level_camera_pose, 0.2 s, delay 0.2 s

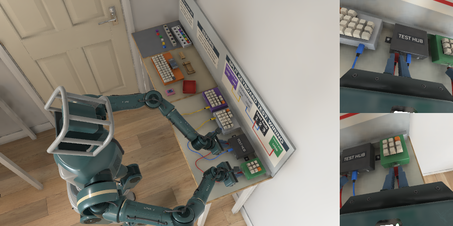R 300 1371 498, 72 64 27, 35 0 -94, 12. L 249 1371 659, 71 65 26, 35 0 -94, 12. Base. Camera 1406, -3 85 53, 100 3 0
R575843375572564527535500406012 L562843415571565526535500406012 B500500500

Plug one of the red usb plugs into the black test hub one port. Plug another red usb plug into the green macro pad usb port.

R575843375572564527535500406000 L565842417572563528535501406000
